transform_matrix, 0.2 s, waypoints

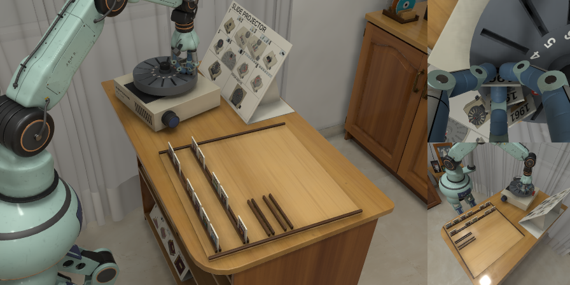R 513 317 148, 3 4 -100, -35 93 3, 8, tips 0 -12 146, 9 4 145, -12 7 147. Base. Camera 9 -994 918, 33 72 -61, 91 -42 0
matrix: -0.935 -0.354 0.031 0.513 -0.352 0.935 0.043 0.317 -0.044 0.029 -0.999 0.148; gripper: 0.008; thumb: 0.000 -0.012 0.146; index: 0.009 0.004 0.145; middle: -0.012 0.007 0.147
base: 0.000 0.000 0.000

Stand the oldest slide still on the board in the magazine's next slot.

matrix: -0.935 -0.354 0.031 0.513 -0.352 0.935 0.043 0.317 -0.044 0.029 -0.999 0.156; gripper: 0.011; thumb: 0.000 -0.014 0.146; index: 0.012 0.005 0.146
